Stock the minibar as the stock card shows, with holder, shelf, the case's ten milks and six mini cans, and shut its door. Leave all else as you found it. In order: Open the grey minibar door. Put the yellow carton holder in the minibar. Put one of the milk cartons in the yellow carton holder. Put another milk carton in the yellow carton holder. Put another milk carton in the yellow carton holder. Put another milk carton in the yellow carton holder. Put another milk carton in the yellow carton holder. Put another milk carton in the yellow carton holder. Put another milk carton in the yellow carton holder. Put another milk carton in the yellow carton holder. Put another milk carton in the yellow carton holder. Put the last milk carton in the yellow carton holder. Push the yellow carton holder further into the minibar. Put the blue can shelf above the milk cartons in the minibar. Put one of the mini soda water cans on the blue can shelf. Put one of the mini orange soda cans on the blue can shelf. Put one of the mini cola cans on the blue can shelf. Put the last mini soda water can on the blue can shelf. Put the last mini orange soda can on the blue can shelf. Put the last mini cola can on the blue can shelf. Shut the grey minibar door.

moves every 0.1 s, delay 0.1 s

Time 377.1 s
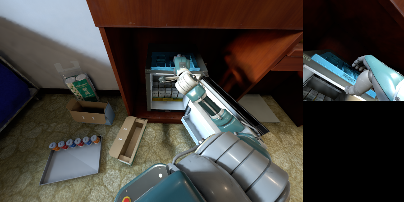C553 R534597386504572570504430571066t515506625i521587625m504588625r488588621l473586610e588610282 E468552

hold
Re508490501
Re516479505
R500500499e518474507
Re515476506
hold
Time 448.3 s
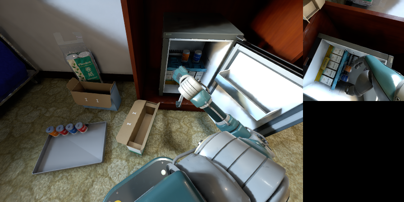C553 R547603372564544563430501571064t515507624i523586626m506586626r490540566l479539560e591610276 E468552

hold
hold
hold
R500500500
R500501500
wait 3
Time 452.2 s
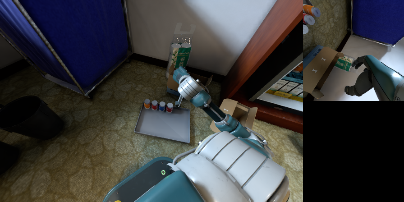C553 R548603372565544563430501571064t515507624i523586626m506586626r490540566l479539560e591610276 E468552

R492542511499522504500i500501500m500501500
R489552514499526504500
R488552514500527504500t500499500
R489552513500527504500
R490553513499526504500i500501500m500501500
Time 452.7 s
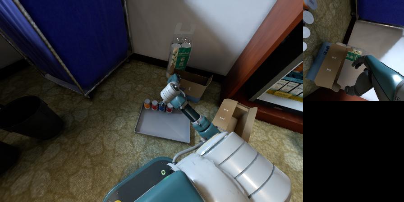C553 R544625376580549535461499592065t515507624i523587626m506587626r490540566l479539560e570625282 E468552

R490553514499526504500
R491553514500527504500t500499500
R492553514500527504500
R493549513500525504500
R495530508500515503500
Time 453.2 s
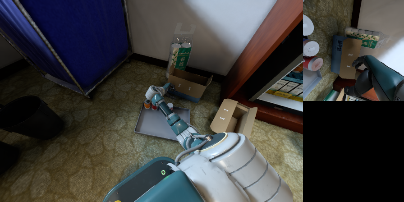C553 R540655382583555491511499599067t515506624i523588626m506588626r490540566l479539560e539630291 E468552

R498510502
hold
hold
hold
hold
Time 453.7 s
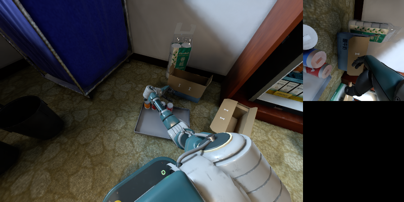C553 R538662384580557481524500597067t515506624i523588626m506588626r490540566l479539560e532628296 E468552

R502499500
hold
R502499500
hold
hold
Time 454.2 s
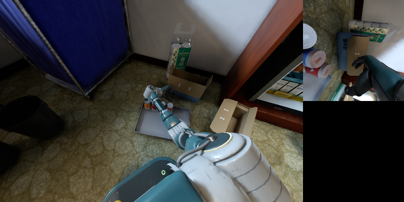C553 R539662384580557481524500597067t515506624i523588626m506588626r490540566l479539560e532628296 E468552

hold
R499516496
R499532493
R498538492
R499536494500499500500
R499532496
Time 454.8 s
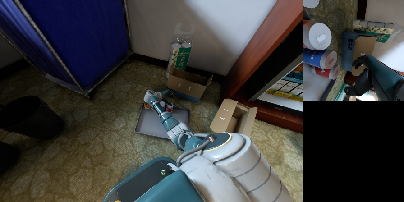C553 R538674382580557480524500597067t515506624i523588626m506588626r490540566l479539560e531629294 E468552

R499528498
R499525499
R500522499
R500512500
R500503500
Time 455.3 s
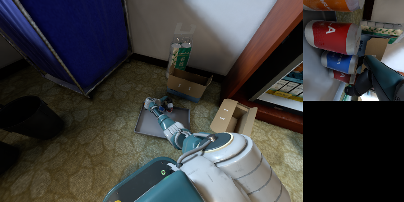C553 R538689380580557481523500597067t515506624i523588626m506588626r490540566l479539560e526628296 E468552

hold
Rt500503500i500498500m500497500
Rt500508500i500493500m500492500
Rt500512500i500489500m500488500
Rt500503500i500499500m500498500
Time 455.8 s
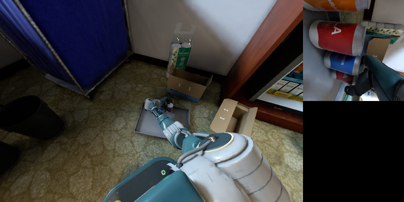C553 R538690380580557481523500597062t515508624i523586626m506585626r490540566l479539560e526628296 E468552

Rt500515498i500493499m500493498r500500498l500500498
Rt502529494i499487498m500488496r500500497
Rt503540488i499480496m500480494l501500497
Rt503535489i498481496m500483495r500500497
Ri498479496m499482495r500500497l501501497
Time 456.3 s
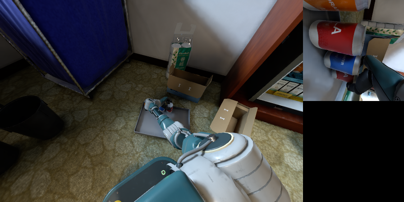C553 R538690380580557481523500597044t515519624i524579625m506577624r490540564l479539557e526628296 E468552

Rt503530491i498483497m499484496
Rt502524494i499486498m499487497r500500497l500500498
Rt502518497i500489499m500491499r500501497l500500498
Rt501513498i500492499m500494499l500500498
Rt501509499i500494500m500495500r500501497l500501498
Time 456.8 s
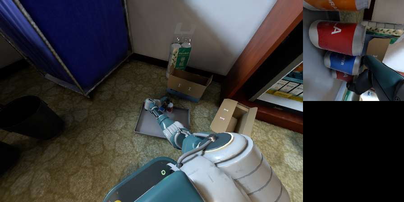C553 R538690380580557481523500597045t515518624i524579625m506577625r490540559l479540554e526628296 E468552

R500496500t500507499i499495500m500497499r500501498l500501498
R500484500t500506500i499496500m500498500l500501499
R500474500t500509499i499494499m500497499r500502499
R500479500t500513498i499493499m500495499l500501500
Rt500515497i499492499m500494498
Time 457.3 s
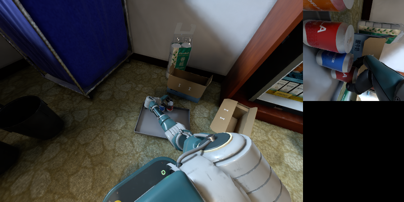C553 R538683381580557481523500597046t516516625i524579625m506576625r490542557l478541552e528629294 E468552

Ri499492499
Rm500494499l500500499
Ri500491499
Rt500516497m500493499
R499499500
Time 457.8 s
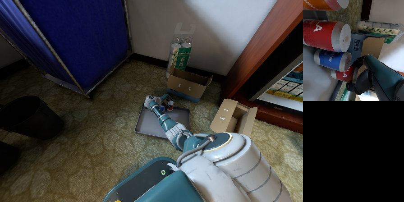C553 R538683380580557481523500597045t516517624i524579625m506576625r490543556l478542551e529629294 E468552

Rt500515498i499491499
Rt500513498i499492499m500494499
Rm500495499
Rt500512498i499493499
Rt500511499
R500484500m500496499
R500458500t500510499e513501497
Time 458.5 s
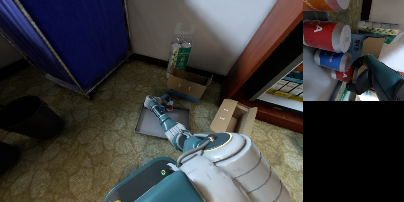C553 R538683381580557481523500597045t515517624i524579625m506576625r490543556l478542551e529629294 E468552

R500440499501499500500i499494500e518501497
R501436498500496499500
R504438495500489498500m500497499
R508439491501478496500t500509498
R510440487501471495500t500509499i499495499
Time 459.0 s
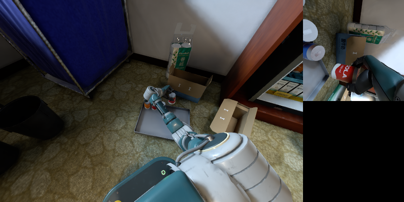C553 R539654380582557488515499599046t515517625i524579626m506576625r490543556l478542551e539631291 E468552

R511440485501469494500t500508499l501500501
R512440486501469494500t501512498i499494499m500496499e564483485
R513440486501469495500t501515498i499492499m500495499
R513440487501468495500t501517497m500494499
R513440487501468495500i499491499
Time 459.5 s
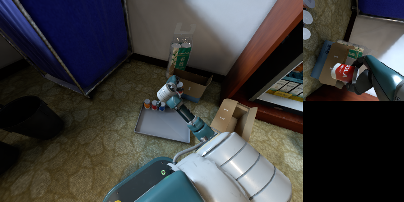C553 R545622375579549537459499591045t516517624i524578625m506576625r490543557l478542551e571624281 E468552

R509452490501476496500t500515498
R503476495501488498500t500514498l500500499
hold
Rt500512498i499493499m500495499
R500499500500501500500t500511498m500496499
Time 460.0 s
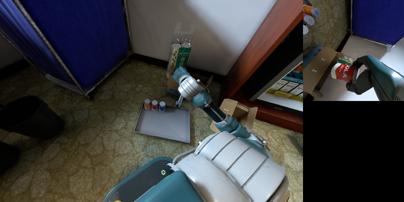C553 R548603372564544563430501571045t515517624i524578625m506576625r490543556l478542551e590611275 E468552

Rt500510498
Rt500510499i499494500
Rt500512499i499493500 B499498499
Rt501514498i499492499m500495499 B497493497
B495486494
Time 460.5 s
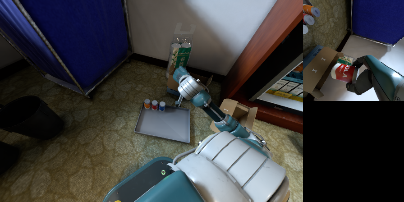C553 R548603372565544562430501572045t515517624i523579626m506576625r490543556l478542551e590611276 E468552

Rt500512498i499493499 B493479490
Rt500510498i499494499m500496499 B490473487
B487467484
B484461482
Rt500513498i500493499m500495499 B483455479
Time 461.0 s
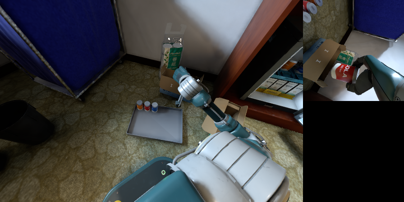C553 R548603372565544562430501572045t516517624i523579625m506576625r490543556l478542551e590611276 E468552

Rt500515498i500492499m500494499 B481451477
Rt500516497i499491499m500494498 B479448475
B478445474
Rt500514498i499492499 B477442472
Rt500513498m500495499 B477440471
